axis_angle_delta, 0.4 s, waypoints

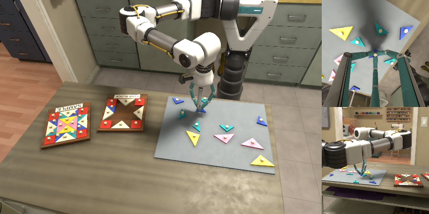R 495 -159 56, 0 0 -100, -100 5 0, 7, tips 0 -10 199, 9 5 199, -8 5 199. Base. Camera 1143 -126 758, -65 -21 -73, -23 97 -7

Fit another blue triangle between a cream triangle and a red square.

position: 4.2 -14.5 1.1; rotation: -0.01 -0.04 1.00 6.5; gripper: 0.0; thumb: 0.0 0.7 -0.3; index: -1.0 -0.6 -0.4; middle: 0.9 -0.5 -0.4
